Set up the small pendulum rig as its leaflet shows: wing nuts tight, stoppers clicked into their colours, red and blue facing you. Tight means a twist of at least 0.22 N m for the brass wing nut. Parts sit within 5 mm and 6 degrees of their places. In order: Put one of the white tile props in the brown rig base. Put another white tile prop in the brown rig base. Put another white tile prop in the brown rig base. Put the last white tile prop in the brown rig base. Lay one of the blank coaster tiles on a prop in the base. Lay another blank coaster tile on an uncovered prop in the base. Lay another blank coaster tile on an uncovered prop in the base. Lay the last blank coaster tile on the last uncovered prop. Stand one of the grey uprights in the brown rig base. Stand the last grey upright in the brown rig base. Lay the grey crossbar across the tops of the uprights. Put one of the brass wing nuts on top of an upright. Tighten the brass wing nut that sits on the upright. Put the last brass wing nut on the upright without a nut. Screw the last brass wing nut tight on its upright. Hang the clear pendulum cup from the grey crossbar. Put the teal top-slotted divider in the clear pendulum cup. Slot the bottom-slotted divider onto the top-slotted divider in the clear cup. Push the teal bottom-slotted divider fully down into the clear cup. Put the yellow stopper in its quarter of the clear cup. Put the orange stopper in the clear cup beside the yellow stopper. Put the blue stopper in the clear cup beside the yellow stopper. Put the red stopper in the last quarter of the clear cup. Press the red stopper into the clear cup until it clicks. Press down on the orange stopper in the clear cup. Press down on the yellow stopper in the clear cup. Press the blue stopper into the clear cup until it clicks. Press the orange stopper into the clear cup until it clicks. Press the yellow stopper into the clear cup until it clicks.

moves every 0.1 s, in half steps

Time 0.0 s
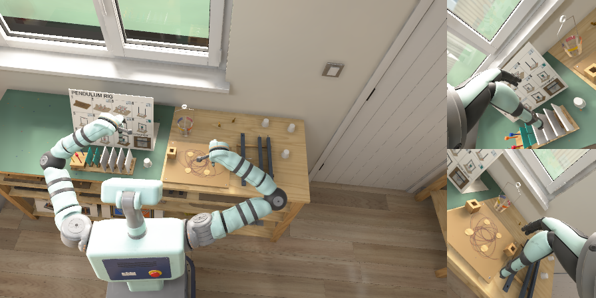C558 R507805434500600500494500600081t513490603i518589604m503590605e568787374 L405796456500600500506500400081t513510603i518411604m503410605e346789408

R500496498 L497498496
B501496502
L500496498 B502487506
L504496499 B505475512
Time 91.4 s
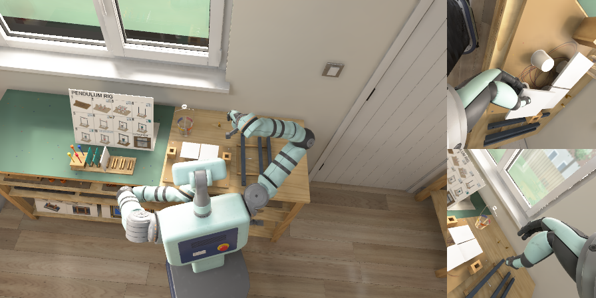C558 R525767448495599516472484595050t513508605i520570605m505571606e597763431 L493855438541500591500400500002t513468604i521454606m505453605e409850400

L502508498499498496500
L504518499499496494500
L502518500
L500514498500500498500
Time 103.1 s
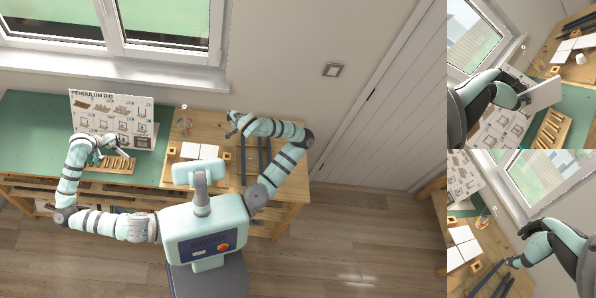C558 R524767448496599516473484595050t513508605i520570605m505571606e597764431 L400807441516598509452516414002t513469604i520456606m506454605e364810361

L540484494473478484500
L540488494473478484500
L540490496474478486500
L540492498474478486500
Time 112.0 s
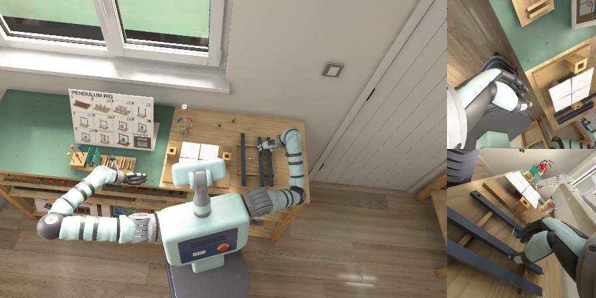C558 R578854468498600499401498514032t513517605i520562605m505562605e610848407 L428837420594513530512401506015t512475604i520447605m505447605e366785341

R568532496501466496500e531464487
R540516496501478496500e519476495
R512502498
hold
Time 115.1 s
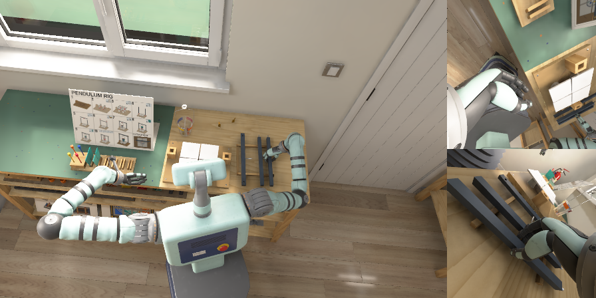C558 R586868468500600500400500501015t513525605i520553605m506553606e611848403 L428838420594513530512401506015t512475604i520447605m505447605e366785341

Rt500502499i500499500m500498499
Rt500507498m500496498
Rt500510498i500498499m500495499
hold
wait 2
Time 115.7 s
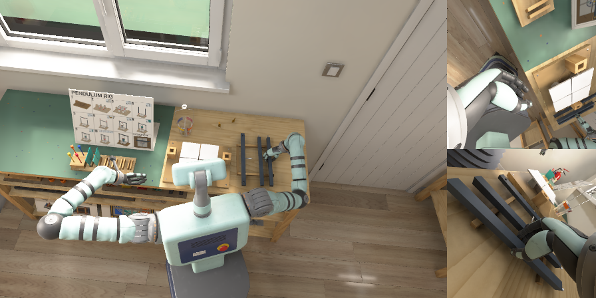C558 R586868468500600500400500501014t513526605i520553605m506553606e611848403 L428838420594513530512401506015t512475604i520447605m505447605e366785341

R500474498t501508498i499497499
R500448498502500502500
R494428499508502501500e515472508
R484414498516502500500e512474510
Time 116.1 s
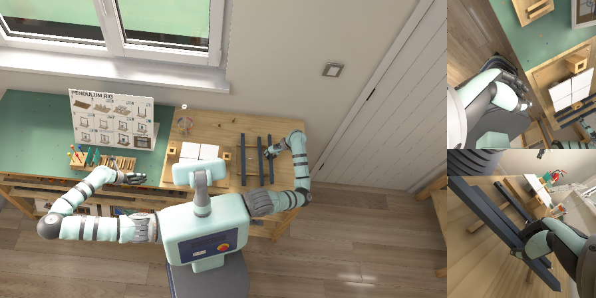C558 R585859468500600503400500501014t513526605i520553605m506553606e614844404 L428838420594514530512401506015t512475604i520447605m505447605e366785341

R466408501520502499500e508476515
R450410503524502498500e502480524
R436416507524502500500e495486533
R428424506524500500500e488488540
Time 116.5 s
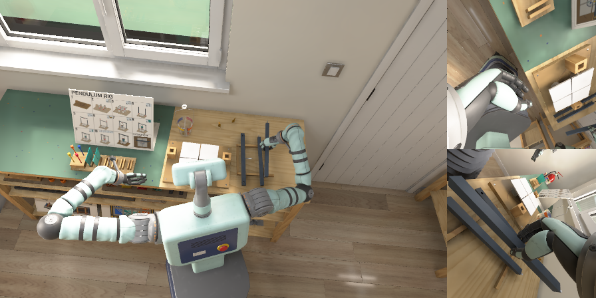C558 R575839470502598520400501503014t513526605i520553605m506553606e615839408 L428838420594513530512401506015t512475604i520447605m505447605e366785341

R420430506524500500500e481488547
R416434506522502501500e477486552
R412442505522500501500e472484557
R408446503522500501500e468482559
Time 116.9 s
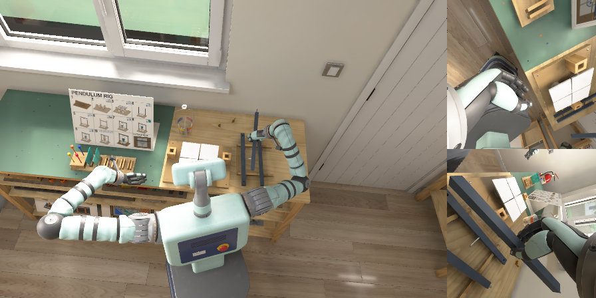C558 R556825472503593537400502504014t513526605i520553605m506553606e611835419 L428838420594514530512401506015t512475604i520447605m505447605e366785341

R406448504522500501500e463480564
R404452504522500501500e455478565
R404456504524500500500e449476566
R401458502524500500500e441476565
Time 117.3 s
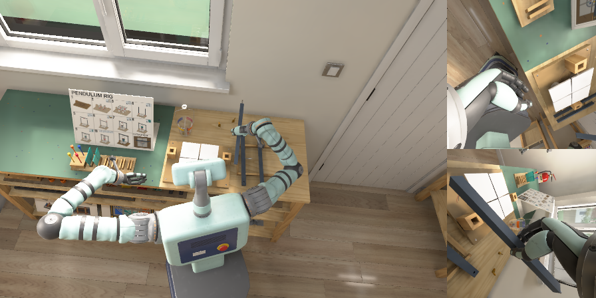C558 R535815474504585552400502505014t514526605i520553605m506553606e602828433 L428838420594514530512401506015t512475604i520447605m505447605e366785341

R399462501522500501500e429478567
R399464501524500500500e422478562
R399468499524500500500e417482557
R396470497524500500500e409484552
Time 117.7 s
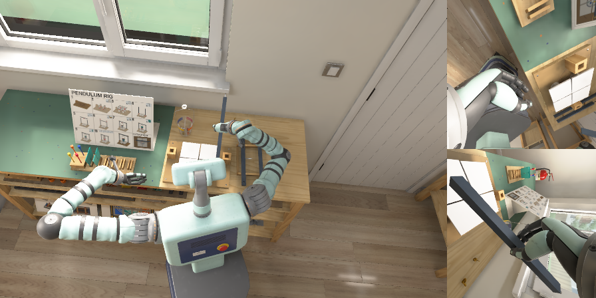C558 R513808475506575566400502506014t514526605i520553605m506553606e586822447 L428838420594514530512401506015t512475604i520447605m505447605e366785341

R396474497526498500500e401490545
R394478495528498500500e396496535
R394482493530500500500e393502526
R396486491532500499500e393508516
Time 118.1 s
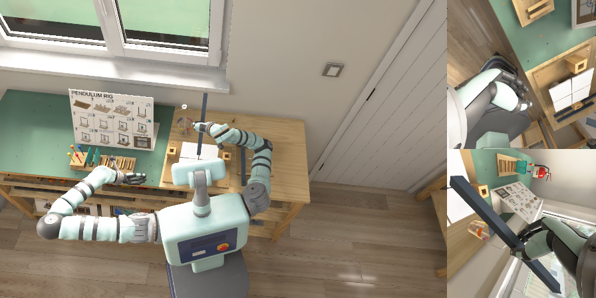C558 R490803475507560580400502507014t514526605i520553605m506553606e564819455 L428838420594514530512401506015t512475604i520447605m505447605e366785341

R395494489534498499500
R395502489536500499500t499508498m499495498
R405512486538500498500
R417522484538498498500
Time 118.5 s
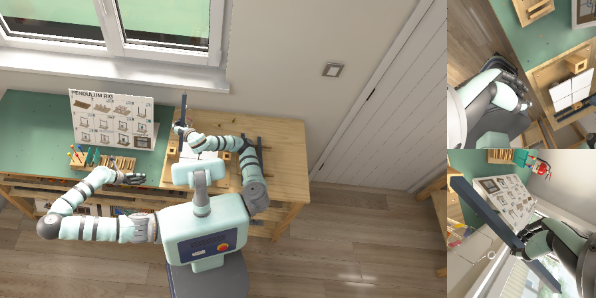C558 R467803473508538592400501508014t513526605i520553605m505552606e544821455 L428838420594513530512401506015t512475604i520447605m505447605e366785341

R433534484538498498500
R449546483538498498500
R465558485540500498500
R480562487536500499500
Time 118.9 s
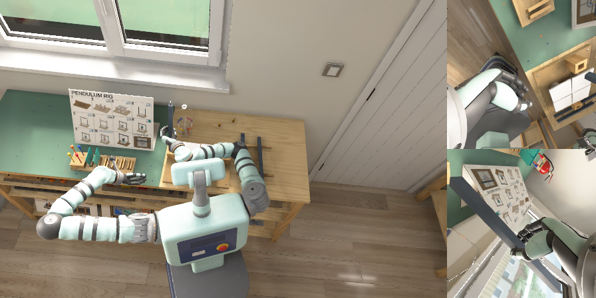C558 R455812470508509599400500508014t513526605i520553605m505552606e538826453 L428838420594513530512401506015t512475604i520447605m505447605e366785341

R491538491522498499500
R499512496
R502500498
hold
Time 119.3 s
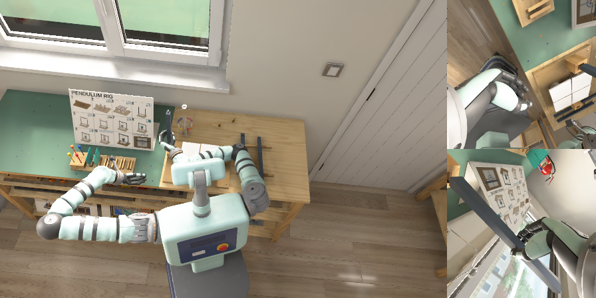C558 R454817469507500600400500507014t513526605i520553605m505552606e539828452 L428838420594513530512401506015t512475604i520447605m505447605e366785341

hold
hold
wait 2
R506496499
hold
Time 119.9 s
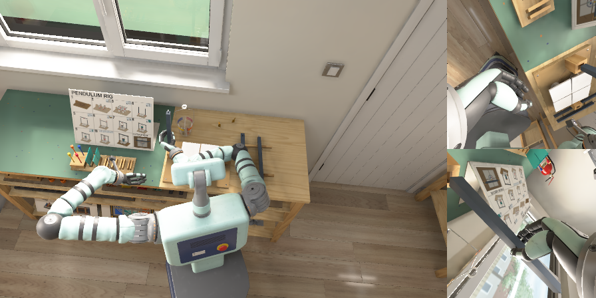C558 R454817469507500600400500507014t513526605i520553605m505552606e539828452 L428838420594513530512401506015t512475604i520447605m505447605e366785341

hold
hold
R506502499503500495500e505490503
R506506499505500491500
hold
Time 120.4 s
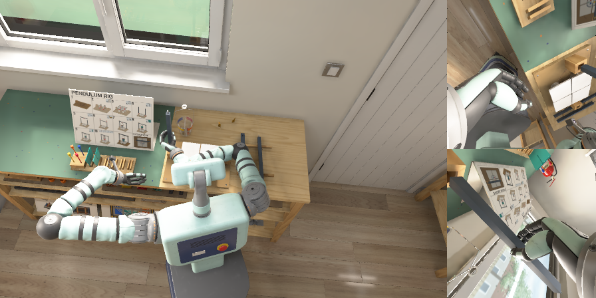C558 R454818469507498600400503507014t513526605i520553605m505552606e540827453 L428838420594513530512401506015t512475604i520447605m505447605e366785341

R504498499
hold
hold
hold
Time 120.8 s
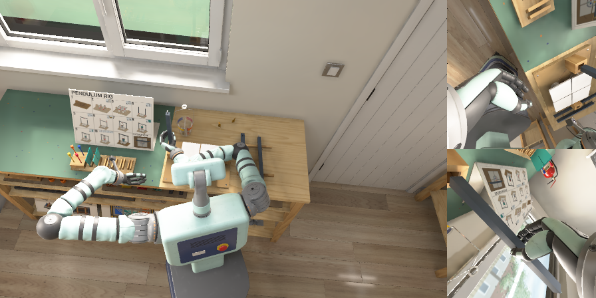C558 R455818469507498600400504507014t513526605i520553605m505552606e540827453 L428838420594513530512401506015t512475604i520447605m505447605e366785341

R502502498
R500508498
R500510498500498500500
R502508498
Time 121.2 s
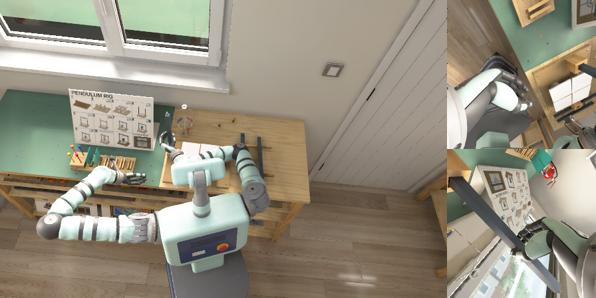C558 R454820469506498600400504506014t513526605i520553605m505552606e540828453 L428838420594513530512401506015t512475604i520447605m505447605e366785341

R504508497
R504508499
hold
hold
R502496498
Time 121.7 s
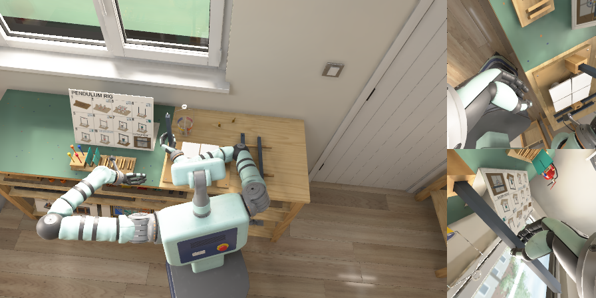C558 R454822469506498600400504506014t513526605i520553605m505552606e541828452 L428838420594513530512401506015t512475604i520447605m505447605e366785341

hold
hold
R504510497
R504522497
R502526500
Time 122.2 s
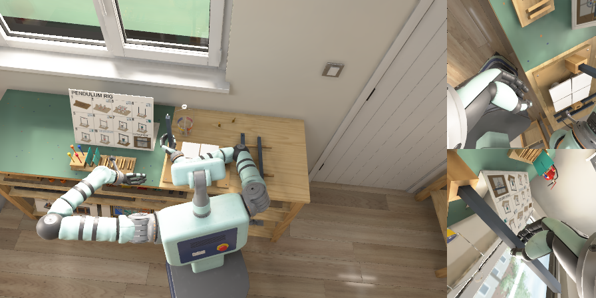C558 R454825469506498600400504506014t513526605i520553605m505552606e541830452 L428838420594513530512401506015t512475604i520447605m505447605e366785341

R502528500
R504528497e502506498
R504524497
R502514500
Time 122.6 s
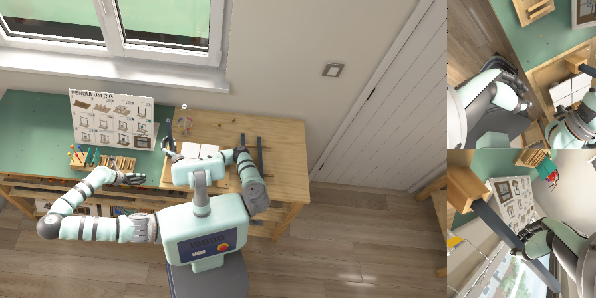C558 R454831469506498600400504506014t513526605i520553605m505552606e542832451 L428838420594513530512401506015t512475604i520447605m505447605e366785341

Rt499506499i500498500m500497499
Rt500502500i500499500m500499500
Rt501500500i500501500m500501500
Rt501499500i500501500m500501500
Rt500498500i500502500m500502500
R504496497t500498500i500503500m500503500
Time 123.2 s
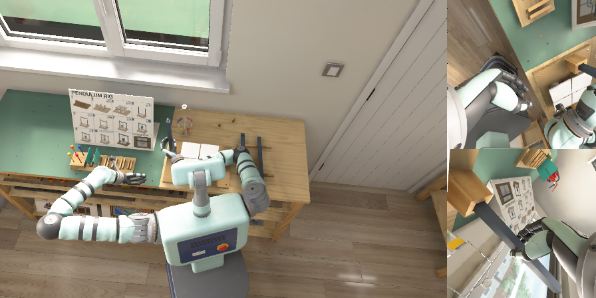C558 R454832469506498600400504506018t513524605i520555605m505554606e542832451 L428838420594513530512401506015t512475604i520447605m505447605e366785341

Rt500494500i500506500m500506500
Rt500493499i500507500m500507499
Ri500504500
hold
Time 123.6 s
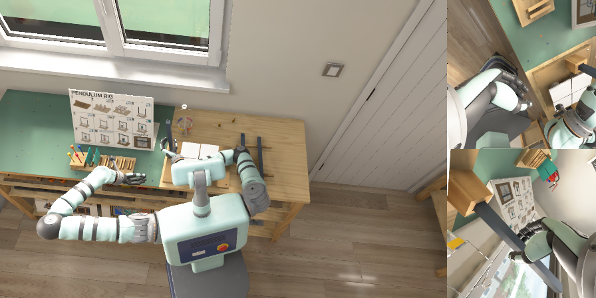C558 R454832469506498600400504506031t513518605i520562605m505561605e542832451 L428838420594513530512401506015t512475604i520447605m505447605e366785341

Rt500499500
hold
hold
hold
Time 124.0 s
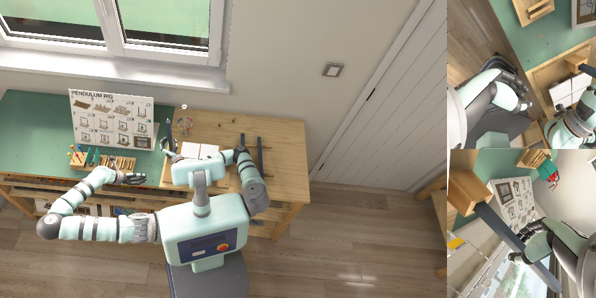C558 R454832469506498600400504506032t513517605i520562605m505562605e542832451 L428838420594513530512401506015t512475604i520447605m505447605e366785341

hold
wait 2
R500498472 L511496508
R496498446500500498500 L517492518
R490500445500492488500 L505468503
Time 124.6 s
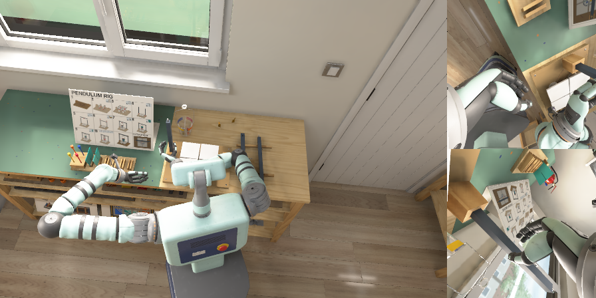C558 R453832462505498600400506505032t513517605i520562605m505562605e540836449 L429837422595513530512401506015t512475604i520447605m505447605e365788343

R483500454501482480500e487482506 L491448483
R483498464500478474500e492464513 L493460481
R484496472500478472500e494458517
R485496480500476472500
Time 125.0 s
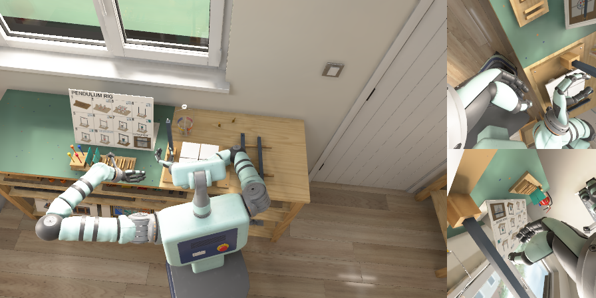C558 R449833455488497599404526489032t513517605i520562605m505562605e537830451 L428830420594514530512401506015t512475604i520447605m505447605e367781339

R487494484498476472500 L500498502
R492490485498476472500
R494488485498476470500
R498486486498476470500
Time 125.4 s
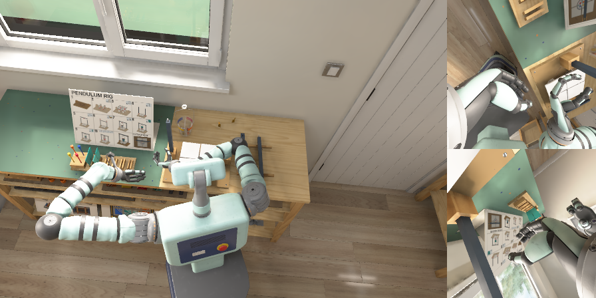C558 R446831452470503595416546472032t513517605i520562605m505562605e538819455 L428830420594513530512401506015t512475604i520447605m505447605e367781339

R503486492498476472500
R507484495498476472500
R510484497496476470500
R514484498496476470500
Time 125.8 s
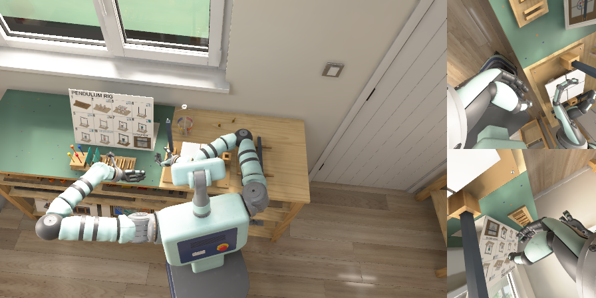C558 R446829450455513588435563457032t513517605i520562605m505562605e542805457 L428830420594513530512401506015t512475604i520447605m505447605e367781339

R520482499498476472500
R527482502496476472500
R531482504496478470500
R535482507496478470500
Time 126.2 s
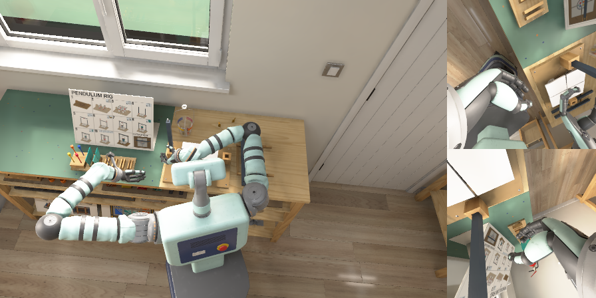C558 R452826451444526579459574446032t513517605i520562605m505562605e549791458 L428830420594513530512401506015t512475604i520447605m505447605e367781339

R540484508496476470500
R546486509496476472500
R552486511496476472500
R558486512496476470500
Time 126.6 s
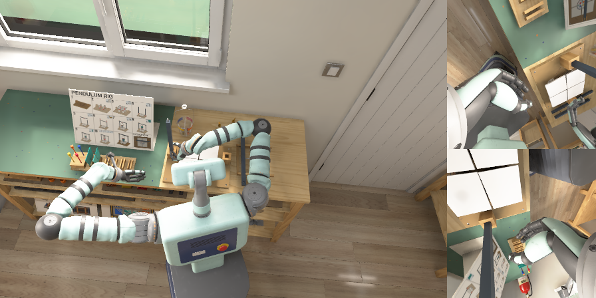C558 R462824453437541566486578439032t513517605i520562605m505562605e559782456 L428830420594513530512401506015t512475604i520447605m505447605e367781339

R563488513496476470500
R567490514496476470500
R571492514496476470500
R577494515496476470500
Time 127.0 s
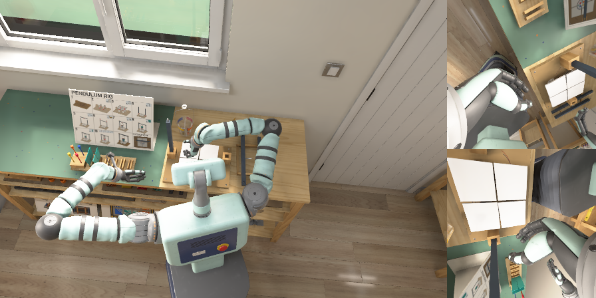C558 R476823455437556553515576437032t513517605i520562605m505562605e569777453 L428830420594513530512401506015t512475604i520447605m505447605e367781339

R583496516496476470500
R587500518496476470500
R591502517496476470500
R596506518495476468500
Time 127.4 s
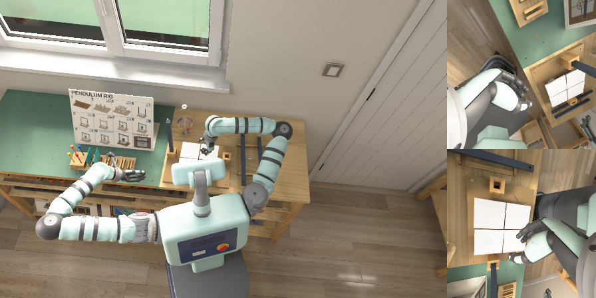C558 R496823458441571539541568440032t513517605i520562605m505562605e580776449 L428830420594513530512401506015t512475604i520447605m505447605e367781339

R598508518495476468500
R600512518496476470500e541494476
R602516517496474470500
R603518515496474470500
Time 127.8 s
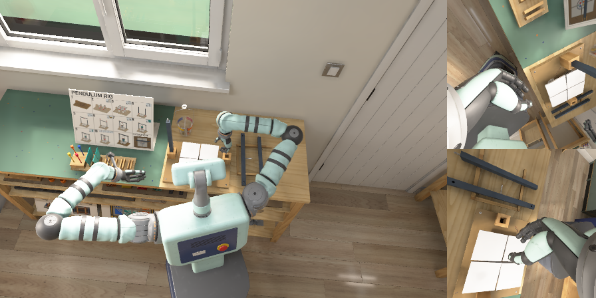C558 R517827462451583526566555448032t513517605i520562605m505562605e590775443 L428830420594513530512401506015t512475604i520447605m505447605e367781339

R605522515496476470500
R605526515496476470500
R603530515496474470500
R601534513498472470500
